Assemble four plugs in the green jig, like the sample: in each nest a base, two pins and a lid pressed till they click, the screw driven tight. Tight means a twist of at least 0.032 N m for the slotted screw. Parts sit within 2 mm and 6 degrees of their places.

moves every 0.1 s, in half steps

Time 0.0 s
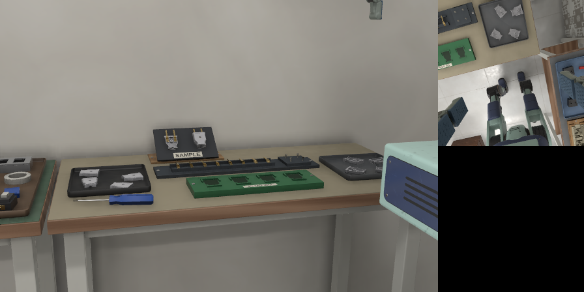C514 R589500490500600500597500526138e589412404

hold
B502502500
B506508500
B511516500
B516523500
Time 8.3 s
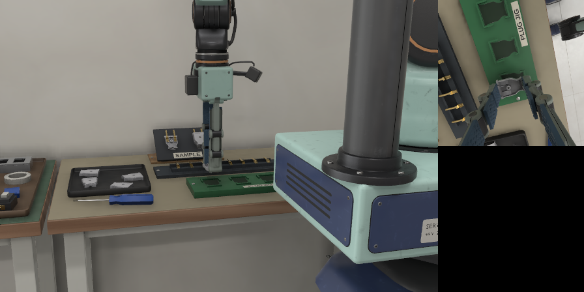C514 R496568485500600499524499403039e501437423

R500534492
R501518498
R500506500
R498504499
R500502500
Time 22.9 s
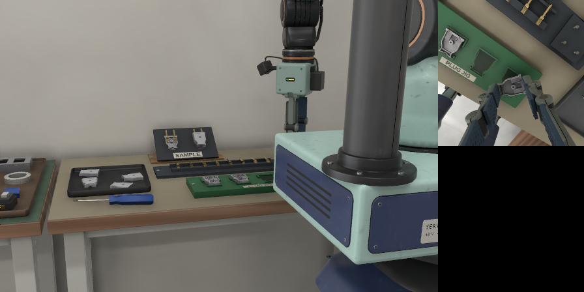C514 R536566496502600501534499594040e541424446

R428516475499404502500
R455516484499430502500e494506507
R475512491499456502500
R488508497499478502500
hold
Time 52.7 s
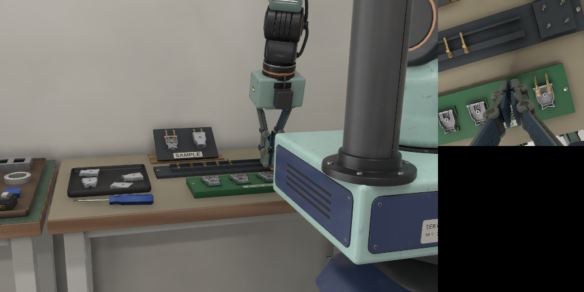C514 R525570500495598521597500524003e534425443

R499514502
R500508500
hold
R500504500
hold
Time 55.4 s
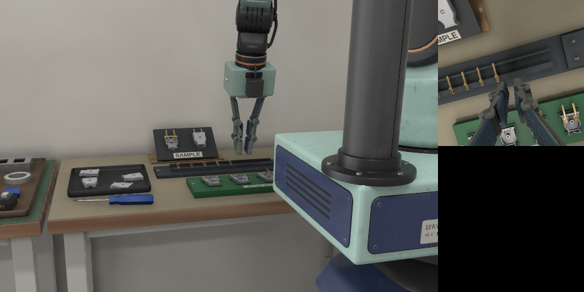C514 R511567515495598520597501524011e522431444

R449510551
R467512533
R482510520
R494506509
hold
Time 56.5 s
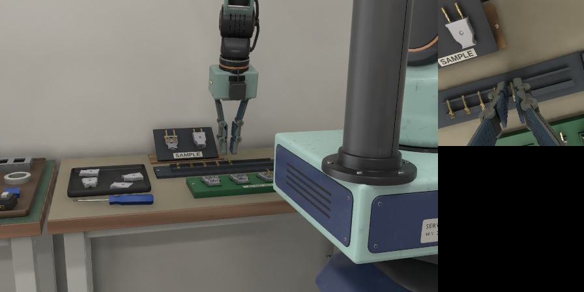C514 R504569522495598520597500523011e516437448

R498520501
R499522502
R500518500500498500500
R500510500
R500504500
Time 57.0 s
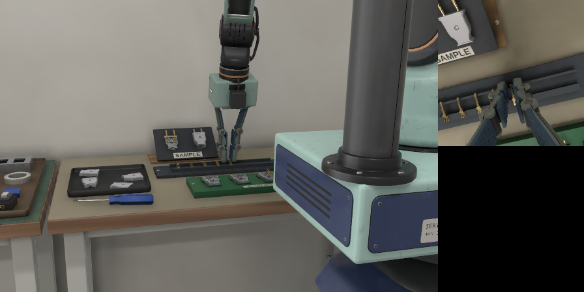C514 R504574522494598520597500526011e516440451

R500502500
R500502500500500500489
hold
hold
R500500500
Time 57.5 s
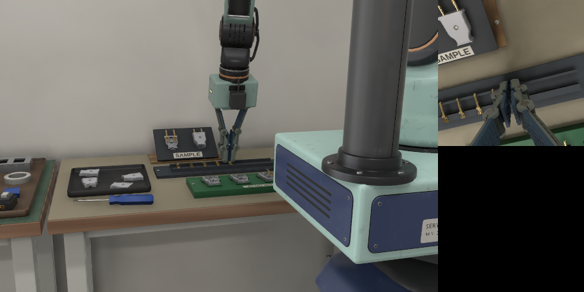C514 R504574522494598520597500526003e516440451

hold
hold
R500486500
R503472497
R519470474
R539476446500502500500
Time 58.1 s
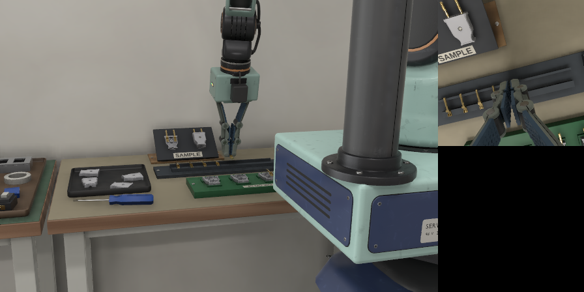C514 R506570520494598520597500526003e518436448

R552484427
R556494422498502499500
R551504433498504499500
R541508447
R526510465499502498500
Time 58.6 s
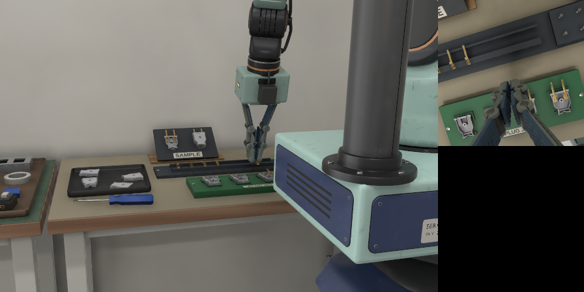C514 R519568502494598521597501523003e529426441

R515510481
R506506491
hold
R500500500
hold
R500502500
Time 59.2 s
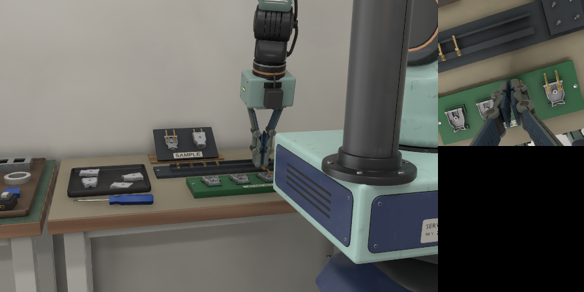C514 R521570499496598520597500523003e529426441

R500508500499500502500
R498514499498498501500
R498514499
R500510500
hold
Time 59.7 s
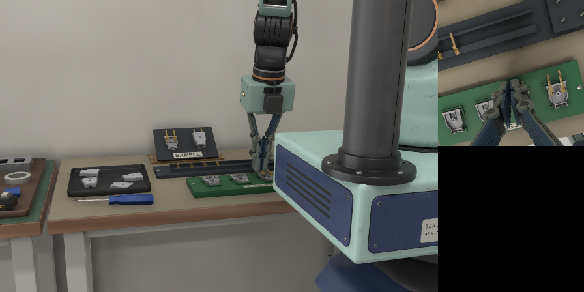C514 R521573499495598519597500524003e530427444

R500502500
hold
hold
hold
R500502500
R500504500
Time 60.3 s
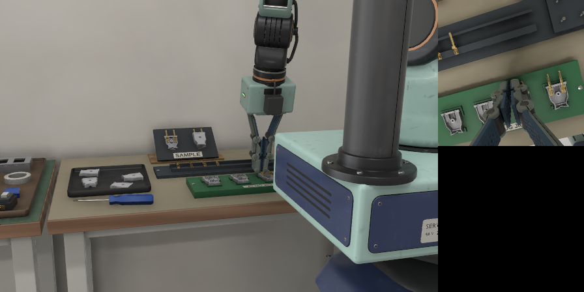C514 R521573499495598519597501524003e530427444

R500504500
hold
hold
hold
R501500498500500500510
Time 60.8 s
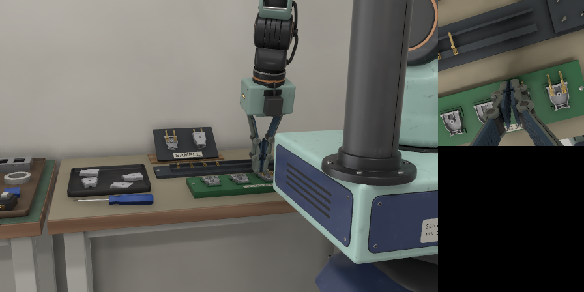C514 R521574499495598520597501524003e530428445

R501500498500500500503
hold
hold
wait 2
R499494502
R499482502
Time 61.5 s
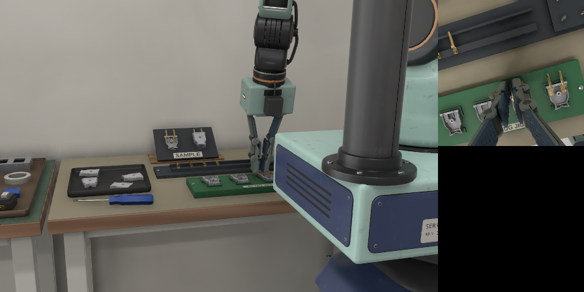C514 R521573499495598519597501524008e530427444

R489472510
R463470530
R438474554500500500503
R422486568e439534503
R421498570e439544513
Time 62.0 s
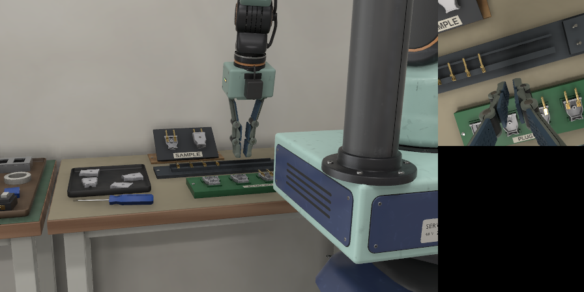C514 R509566509495598519597501524011e521430441

R430508560502500501500
R449512544
R470512529
R484510514502500501500
R495504505
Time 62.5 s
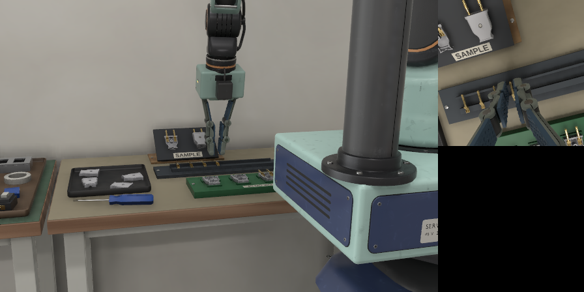C514 R497569520495598520597500523011e512439445

hold
hold
hold
R499510502502498501500
R499520502502496501500
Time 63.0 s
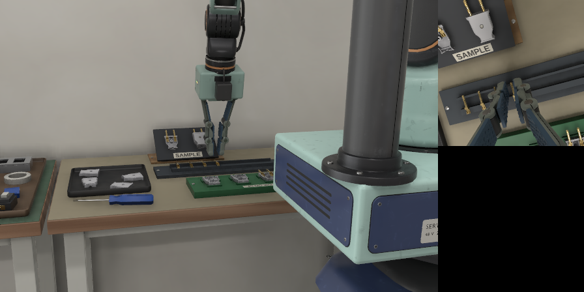C514 R497570520495598521597500524011e513439446

R500524500
R500518500
R500510500
R500506500
hold
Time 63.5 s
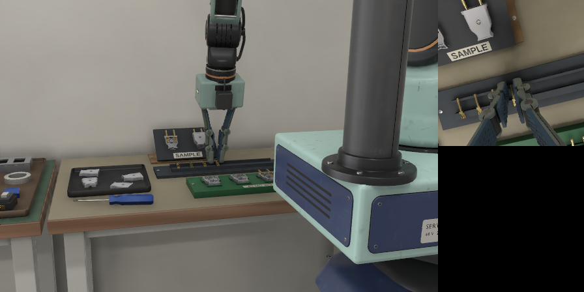C514 R497574520494598521597500525011e512441448

hold
R500502500500500500489
hold
hold
R500500500
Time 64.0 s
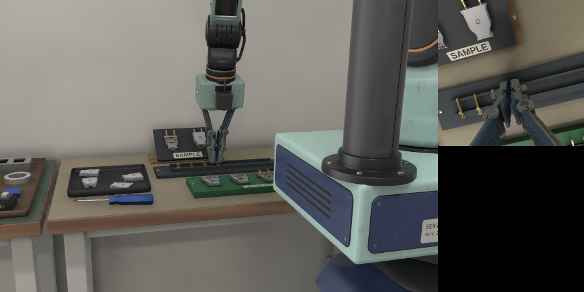C514 R497574520494598521597500525003e512441448

hold
hold
R500486500
R503472495
R516470471
R531478446
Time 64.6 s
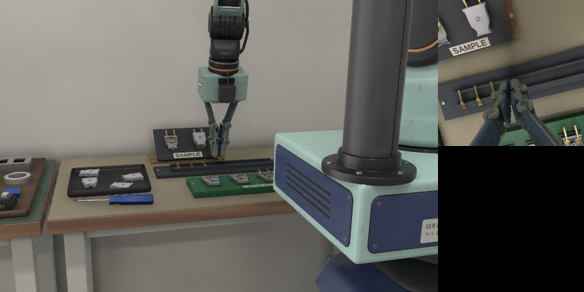C514 R499569516494598521597500525003e514437445

R542486426
R546494419500502500500
R541502430
R533506445
R522510464499502498500
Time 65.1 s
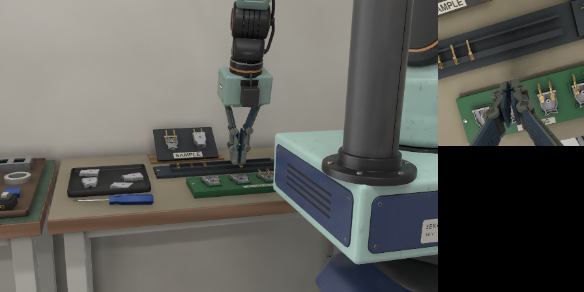C514 R510569498494597522597501524003e523427437

R512510478
R504506491
hold
hold
hold
R498508499498498501500
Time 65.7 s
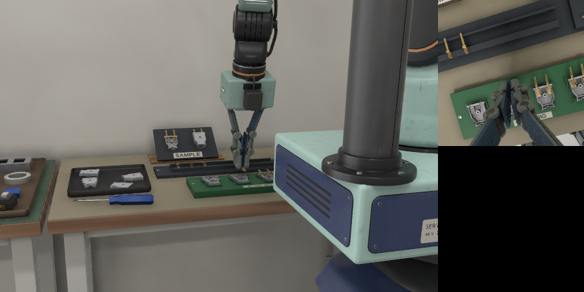C514 R511570496495598521597500524003e523427437

R498516499498496501500
R499514502
R500508500
R501504498
R501504498
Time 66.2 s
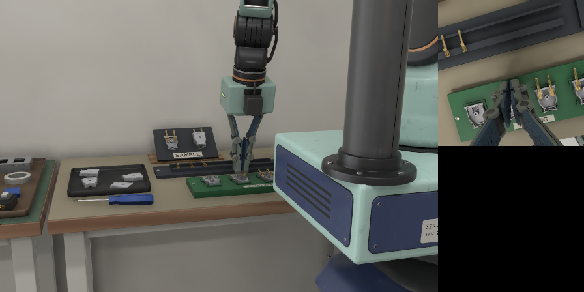C514 R511573496494598520597501525003e524428440

hold
hold
R500500500
hold
hold
R500502500
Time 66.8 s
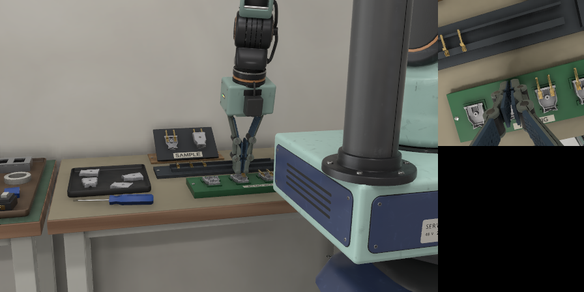C514 R511573496494598520597501525003e524428440

hold
R500504500
hold
hold
hold
hold
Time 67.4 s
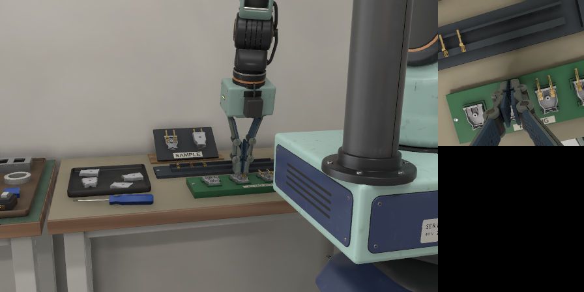C514 R511574496494598520597501525003e524428441

R501500498498500499510
R501500498498500499503
hold
hold
R499500502
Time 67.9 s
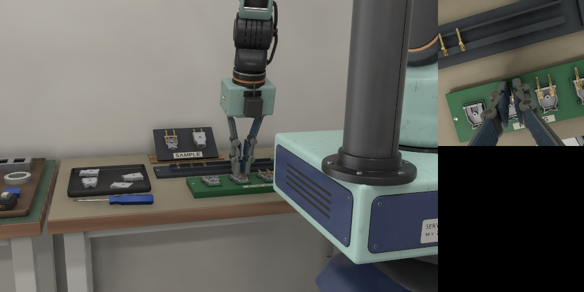C514 R511574496494598520597501525008e524429441

hold
R500492500
R500480500
R486472513
R465468538
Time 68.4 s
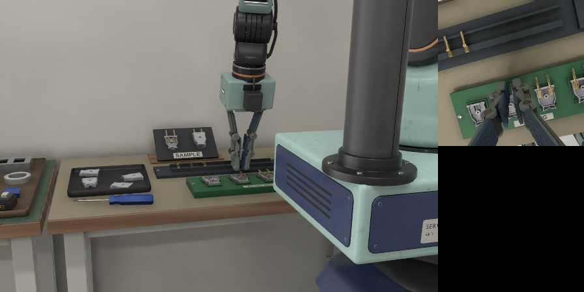C514 R510570497494598520597501525008e523427438

R443476559500502500503e455522492
R431490573
R429500572
R443508559502502501500
R460510543
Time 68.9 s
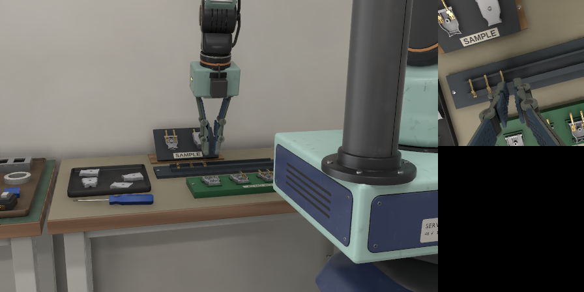C514 R493567514495598519597500524011e511437441

R474512526
R488508513
R497504503
hold
R500500500
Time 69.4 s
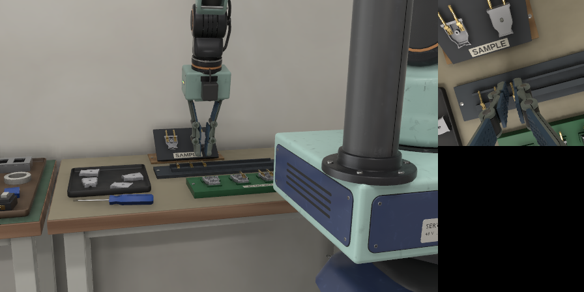C514 R490569518494598520597501524011e509440443

hold
R500506500
R500516500501498498500
R499522502
R499520502500498500500
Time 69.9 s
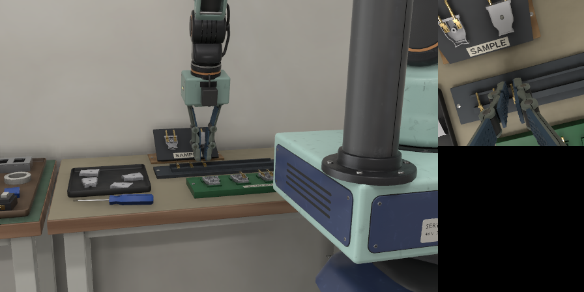C514 R489573518495598520597500525011e508442444

R500514500
R500508500
hold
hold
R500500500500500500489
hold
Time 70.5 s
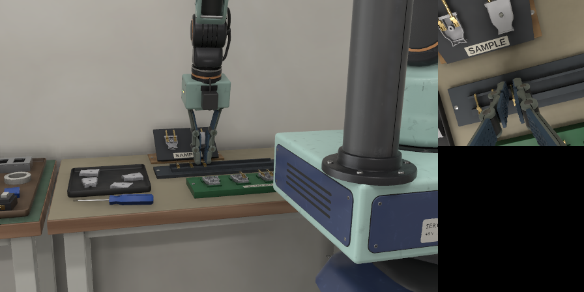C514 R489574518494598520597500525008e508442445

hold
hold
hold
hold
R500488500
R503474497
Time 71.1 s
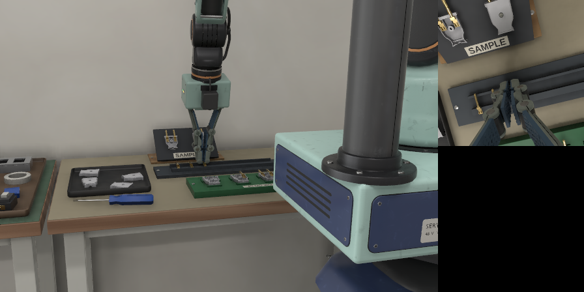C514 R490573518494598520597500525003e508442445

R520470472
R537476446
R550484428
R558494422500502500500
R551502433
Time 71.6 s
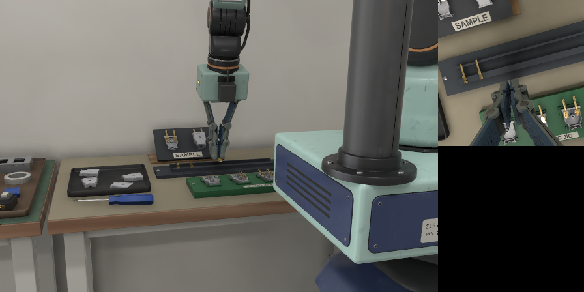C514 R500568504494598521597501525003e517430437

R539506446499502498500
R526510465
R513510481
R506508491
hold
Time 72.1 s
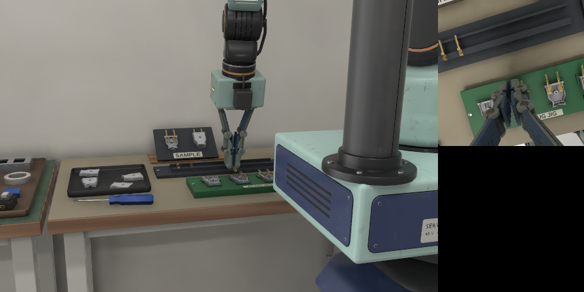C514 R506570495495598521597500524003e520427435

R500500500
hold
hold
R500508500498498501500
R498514499
R500514500
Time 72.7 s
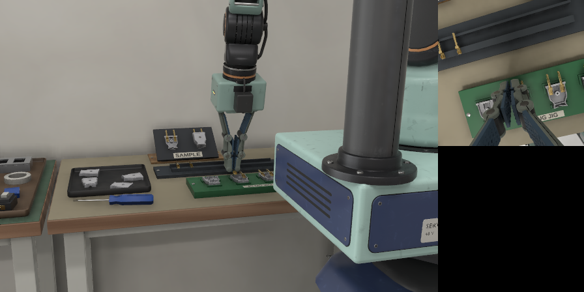C514 R506572495494598519597501525003e521428437

R500508500
R500506500
hold
hold
R501500498
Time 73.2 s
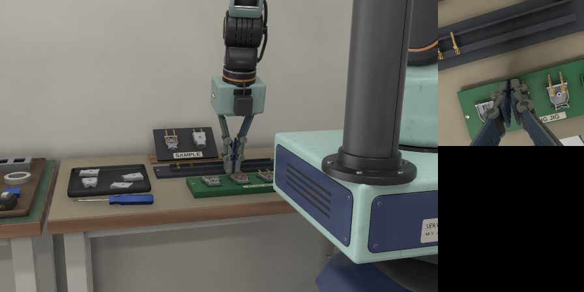C514 R506573495494598520597501525003e520429438

hold
R500500500
hold
R500502500
hold
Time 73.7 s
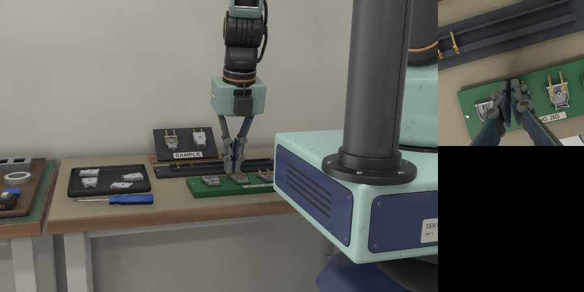C514 R506573495494598520597501525003e520429438

R500502500
R500502500
R500502500
hold
hold
R500502500
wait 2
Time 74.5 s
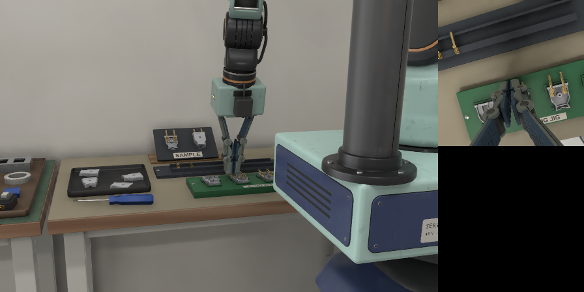C514 R506573495494598520597501525003e520429439

R501502498498498499510
R501500498498500499503
R500498500500500500500
hold
hold
hold
